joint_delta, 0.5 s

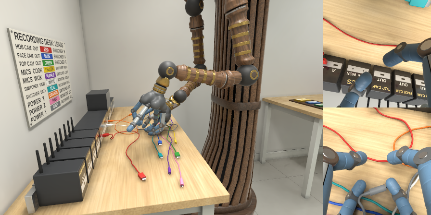R joints -37 -14 -15 92 -53 -41 -160, 478 100 43, 79 21 -58, -21 -79 -58, 54, tips 0 -37 179, 37 0 179, 0 37 179, -44 1 180. L joints -11 -19 21 120 10 -77 -37, 503 333 128, 42 0 -91, -79 50 -37, 33, tips 0 26 163, 146 0 158, 0 -26 163, -143 0 160. Torso joints 599. Base. Camera 535 1170 436, -14 -96 -25, -99 15 -3

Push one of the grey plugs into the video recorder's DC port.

R494502485515501473498506t500497500i503500500m500503500r504499499 L500500500500500500500501t500500500i500500500m500500500r496500497 B500500500
